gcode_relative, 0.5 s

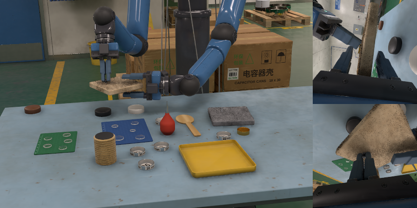R 524 -314 937, 42 3 -91, -8 100 0, 7. L 524 -244 909, 0 -100 1, 1 -1 -100, 55. Base. Camera 2040 -30 1372, -94 -7 -33, -6 100 -3

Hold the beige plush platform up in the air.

T1 G91 G1 X0.0 Y0.0 Z0.0 A0.0 B0.0 C0.0 S0.0
T2 G91 G1 X0.4 Y-0.1 Z0.5 A0.0 B0.0 C0.0 S0.0
